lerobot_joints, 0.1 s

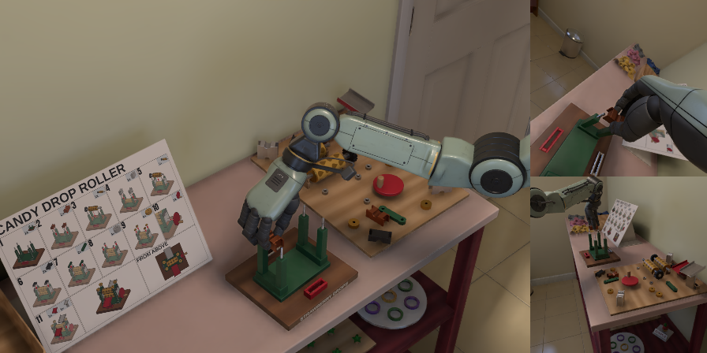R joints -27 55 47 28 -78 -60, 716 443 181, 12 -1 -99, 8 100 0, 18, tips 20 39 148, 27 76 150, 5 76 150, -16 71 145. Torso joints 719. Base. Camera -56 1321 1358, 50 -56 -66, -74 -67 0
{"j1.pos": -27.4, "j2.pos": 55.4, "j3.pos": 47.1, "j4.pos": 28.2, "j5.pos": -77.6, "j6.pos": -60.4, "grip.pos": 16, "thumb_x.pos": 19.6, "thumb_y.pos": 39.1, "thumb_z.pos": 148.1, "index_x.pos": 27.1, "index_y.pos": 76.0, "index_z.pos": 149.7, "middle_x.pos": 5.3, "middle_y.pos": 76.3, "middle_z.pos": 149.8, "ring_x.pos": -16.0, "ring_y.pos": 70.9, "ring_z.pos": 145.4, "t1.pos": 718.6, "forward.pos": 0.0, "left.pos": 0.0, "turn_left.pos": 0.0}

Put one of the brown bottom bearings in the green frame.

{"j1.pos": -27.3, "j2.pos": 54.9, "j3.pos": 45.3, "j4.pos": 28.6, "j5.pos": -75.2, "j6.pos": -61.8, "grip.pos": 2, "thumb_x.pos": 20.9, "thumb_y.pos": 59.3, "thumb_z.pos": 141.0, "index_x.pos": 26.7, "index_y.pos": 61.1, "index_z.pos": 144.7, "middle_x.pos": 5.7, "middle_y.pos": 68.0, "middle_z.pos": 146.8, "ring_x.pos": -16.0, "ring_y.pos": 71.7, "ring_z.pos": 145.5, "t1.pos": 718.7, "forward.pos": 0.0, "left.pos": 0.0, "turn_left.pos": 0.0}
